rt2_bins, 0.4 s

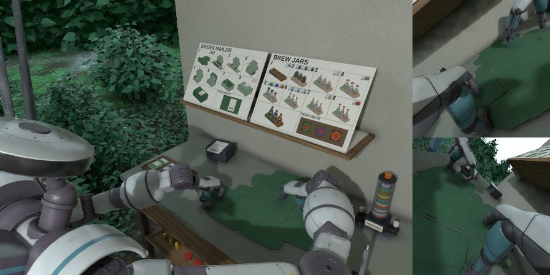R 923 -230 25, 24 7 -97, 28 95 13, 119, tips 21 -14 152, 30 130 154, 6 130 155. L 783 81 2, 14 -1 -99, -98 11 -14, 25, tips 24 -27 132, 25 -90 135, 8 -54 93. Camera -79 -652 918, 67 58 -46, 63 -77 -7

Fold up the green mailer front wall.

0 121 134 129 128 128 128 0 128 128 128 128 128 128 128 128 128 133 122 130 128 128 128 199 128 128 128 128 128 128 128 128 128
